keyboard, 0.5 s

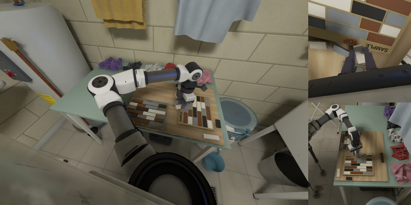R 165 470 389, 0 100 0, 25 0 -97, 22. Base. Camera 1321, 0 76 66, 100 0 0

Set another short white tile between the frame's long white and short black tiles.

> a80 f6 s2 e19 x22
